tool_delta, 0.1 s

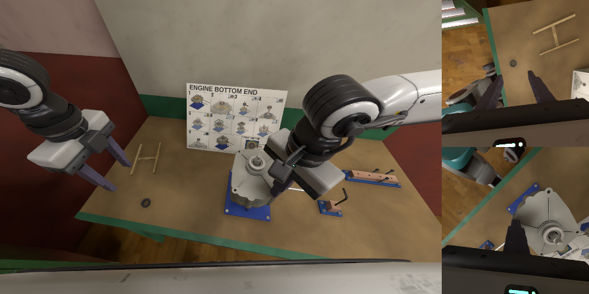R 145 370 154, 1 100 0, -52 0 86, 0. L -277 354 193, 0 100 0, 15 0 99, 62. Base. Camera 550, 0 77 63, 100 0 0

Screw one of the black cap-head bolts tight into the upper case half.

R501500501500500533516 L500500500 B500500500
